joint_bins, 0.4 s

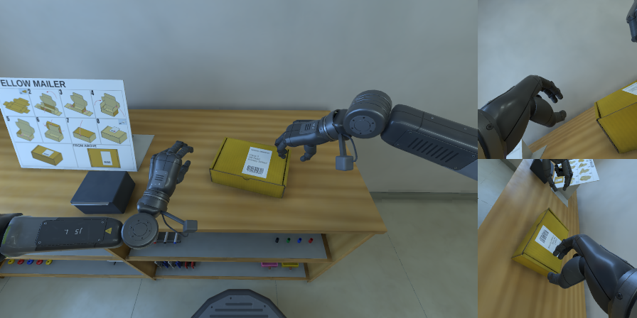R joints 80 56 -80 113 80 -54 -17, 471 -155 146, 23 -8 -97, 35 94 1, 38, tips 15 21 125, 23 74 125, 6 73 125, -10 40 66, -21 39 60. L joints 61 56 -104 126 -56 -72 114, 467 145 144, 86 -20 -47, -46 10 -88, 24, tips 15 -27 125, 24 -66 125, 6 -66 125, -10 -40 66, -21 -39 59. Torso joints 303. Base. Head 0 47. Camera 87 0 571, 66 0 -75, 0 -100 0

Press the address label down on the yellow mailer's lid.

127 147 134 132 144 127 109 100 128 128 128 128 128 128 128 128 128 128 128 128 128 128 128 128 128 128 128 128 128 128 63 128 128 128 128 128 128 128 128 128 128 128 128 128 128 128 128 128 128 128 128 128
